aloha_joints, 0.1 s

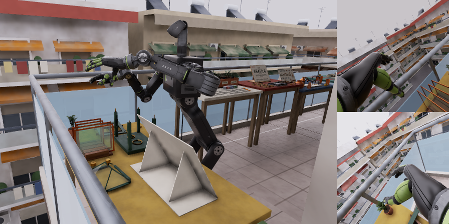R joints 24 26 -19 129 -4 -78 110, 552 -198 322, 79 49 -38, 53 -84 2, 73, tips 15 3 124, 24 90 125, 6 92 125, -10 40 66, -21 39 60. L joints 75 83 -55 110 83 -35 21, 535 332 442, 54 -31 -78, -78 16 -60, 96, tips 15 12 123, 21 -106 124, 4 -106 125, -13 -107 122, -28 -104 102. Torso joints 458. Base. Camera 574 1446 609, -30 -91 -29, -95 30 3
[1.310, 1.444, -0.965, 1.924, 1.454, -0.617, 0.366, 1.00, 0.015, 0.012, 0.123, 0.021, -0.106, 0.124, 0.004, -0.106, 0.125, -0.013, -0.107, 0.122, -0.028, -0.104, 0.102, 0.427, 0.460, -0.335, 2.244, -0.073, -1.369, 1.925, 0.76, 0.015, 0.003, 0.124, 0.024, 0.090, 0.125, 0.006, 0.092, 0.125, -0.010, 0.040, 0.066, -0.021, 0.039, 0.060, 0.458, 0.000, 0.000, 0.000]

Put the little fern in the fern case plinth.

[1.310, 1.444, -0.965, 1.924, 1.454, -0.616, 0.366, 1.00, 0.015, 0.012, 0.123, 0.021, -0.106, 0.124, 0.004, -0.106, 0.125, -0.013, -0.107, 0.122, -0.028, -0.104, 0.102, 0.444, 0.416, -0.410, 2.119, -0.097, -1.347, 1.883, 0.68, 0.015, 0.012, 0.124, 0.024, 0.086, 0.125, 0.006, 0.089, 0.125, -0.010, 0.040, 0.066, -0.022, 0.039, 0.059, 0.458, 0.000, 0.000, 0.000]
